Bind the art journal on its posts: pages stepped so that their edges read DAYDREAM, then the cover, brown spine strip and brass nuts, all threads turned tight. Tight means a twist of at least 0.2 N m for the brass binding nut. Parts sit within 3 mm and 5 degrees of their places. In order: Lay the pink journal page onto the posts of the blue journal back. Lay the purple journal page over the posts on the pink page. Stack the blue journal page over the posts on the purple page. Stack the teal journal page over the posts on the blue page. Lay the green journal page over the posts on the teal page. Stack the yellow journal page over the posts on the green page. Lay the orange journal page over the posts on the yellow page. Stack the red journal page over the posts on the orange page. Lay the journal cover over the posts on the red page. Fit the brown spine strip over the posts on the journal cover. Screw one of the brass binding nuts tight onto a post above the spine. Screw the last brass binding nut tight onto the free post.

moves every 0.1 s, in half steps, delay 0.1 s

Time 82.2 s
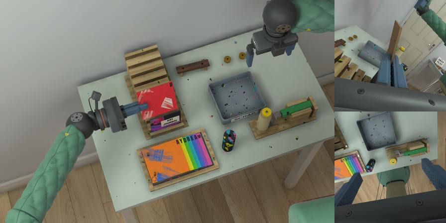C567 R563843438500600500595500530110e685817441 L473881418594502535532456416002e390845280

L506502458465500491500
L508502459463498489500
L507502461465498489500
L508502459465500491500
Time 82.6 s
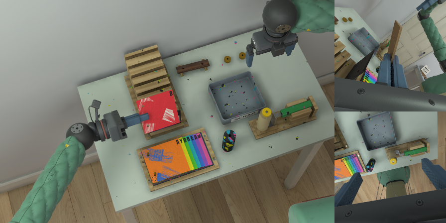C567 R562843438500600500595500530110e685817441 L474882410594504535528433432002e390843272

L508502459465500491500
L508502459465498491500
L506502458465498491500
L508506457463498491500
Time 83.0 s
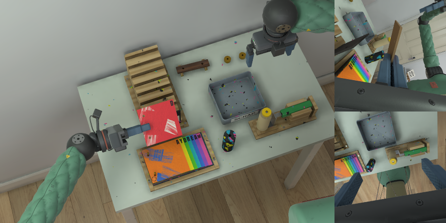C567 R562843438500600500595500530110e685817441 L475884401594507534524415453002e391843264

L508510459465498491500
L507520461465498493500
L507534461462496495500
L507552467466496501500
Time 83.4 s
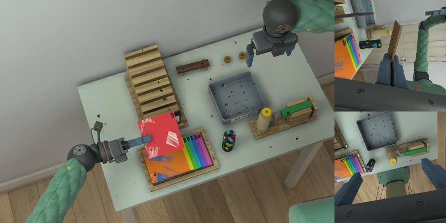C567 R562843438500600500595500530110e685817441 L476888392594511534519404478002e392843257

L504570468467496506500e497500504
L506580475471496508500
L505582480475496509500
L504570486481498507500
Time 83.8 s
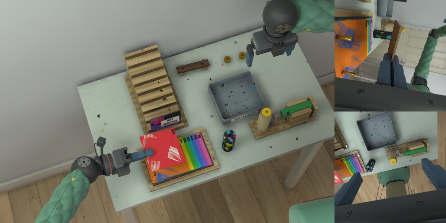C567 R562843438500600500595500530110e685817441 L476904386592522533523403503002e392843256

L503550492
L503528496496500501500
hold
hold
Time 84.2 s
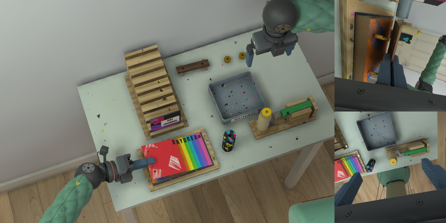C567 R562843438500600500595500530110e685817441 L476914385591527532525404509002e391844258

hold
L502500498502498498500
L502506498505498495500
L502508498505500491500
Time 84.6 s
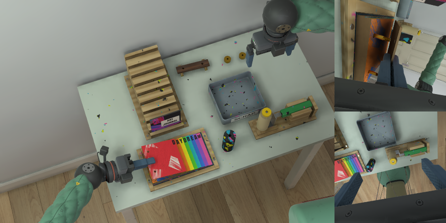C567 R563843438500600500595500530110e685817441 L477914385591525533524403509002e391845258

L502508500506500489500
L502508500504500488500
L502506498503500492510
L502502498503500496500
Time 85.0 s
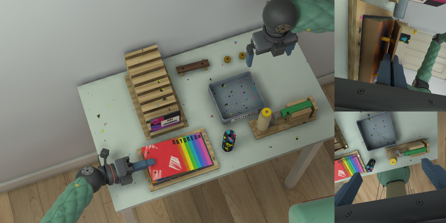C567 R562843438500600500595500530110e685817441 L476917385593517533516401505002e391846261

hold
hold
hold
hold
L479496489
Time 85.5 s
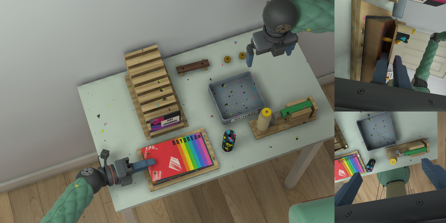C567 R563843438500600500595500530110e685817441 L476917385593516533515401505012e391846261

L456494482500500500503
L446494482506500501500
L451492489514502504500
L471492504523502507500
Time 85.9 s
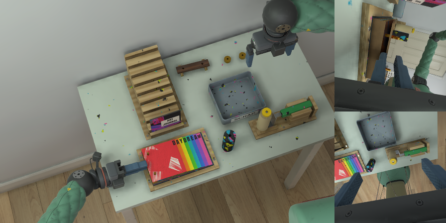C567 R562843438500600500595500530110e685817441 L467917382593515534516401501015e392846255

L491494519531502508500
L503496525533504509500e493502537
L503494525535504511500e495502540
L503492523535502511500
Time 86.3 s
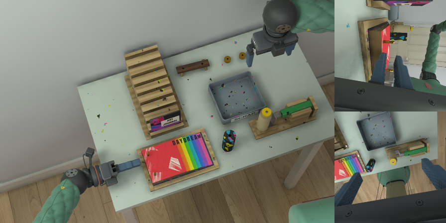C567 R563843438500600500595500530110e685817441 L465916386593513534521405479015e391846260

L503494521535502511500
L503492523535502509500
L505494525535502509500
L503494525535502511500
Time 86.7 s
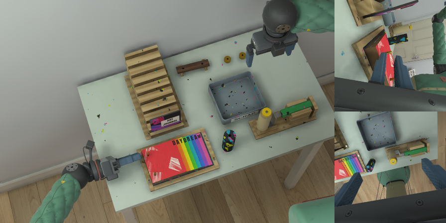C567 R562843438500600500595500530110e685816441 L465915391593510536527415454015e391847264

L503494525533502511500
L503492523535504509500
L505492523535504509500
L503494523533502511500e497504536
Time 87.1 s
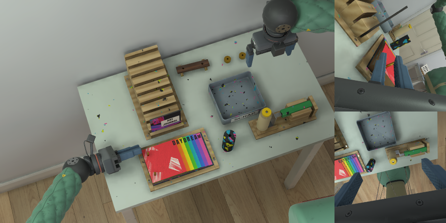C567 R562843438500600500595500530110e685816441 L465914397593507536531433433015e391849269

L503494523533502511500
L503492523535502509500
L503494523535502509500
R502498498 L503494523535504511500
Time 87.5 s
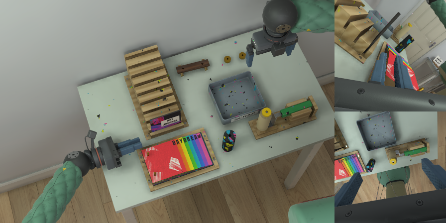C567 R563843438500600500595500530110e685817441 L465914402593504536534455417015e390850274

L505492523535504511500
L503494523535502509500
L505494523533502509500
L515494526533502511500
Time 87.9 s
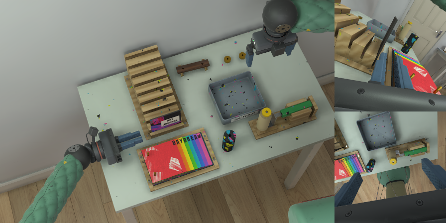C567 R562843438500600500595500530110e685817441 L465913407594501535534481408015e390853279

L526492530531502510500
L539494526522502505500e503512549
L550496521
L550496517502500500500
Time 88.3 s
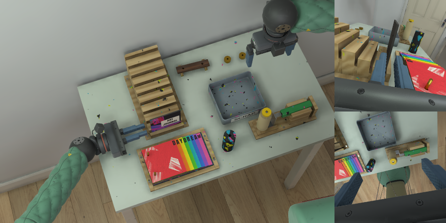C567 R562843438500600500595500530110e685816441 L472912413594500533533500406015e391855286

L548498515
L529496508
hold
hold
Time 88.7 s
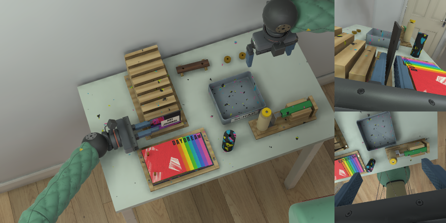C567 R562843438500600500595500530110e685816441 L479912416594500533533500406015e391857289

hold
L502498498500500502484
hold
hold
L502496500
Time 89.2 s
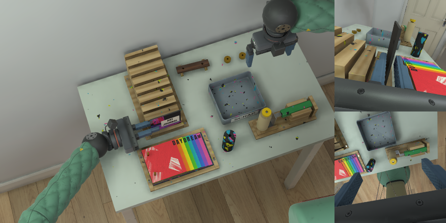C567 R562843438500600500595500530110e685816441 L479912416594500533533500406004e391856289

L502492500
L502476498
L502458498
L502444498
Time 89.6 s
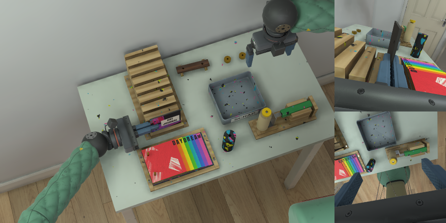C567 R562843438500600500595500530110e685816441 L479910416594501533533500406003e391855288

L502440498e498484498
L502460498e499488506
hold
hold
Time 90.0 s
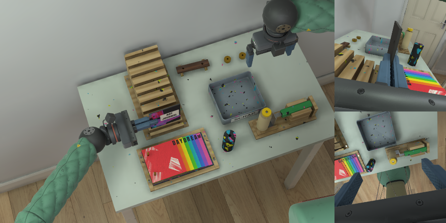C567 R563843438500600500595500530110e685817441 L479900416594501533533500406003e391852286

hold
hold
hold
L502496488485498494500
